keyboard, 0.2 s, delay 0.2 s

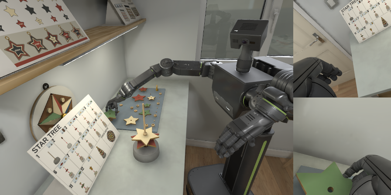R -263 643 950, -19 91 -36, -89 0 46, 42, tips 13 2 105, 13 77 105, 6 37 55, -8 34 49, -18 33 45. L 223 359 345, 0 100 0, 99 0 15, 81, tips 13 10 103, 18 -89 104, 3 -90 105, -11 -90 102, -24 -88 86. Base. Camera 704, -2 49 87, 100 5 0

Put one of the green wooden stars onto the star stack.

R> d8 r46 s11 q7 x15 middle 0 0 -2 little 0 1 -1
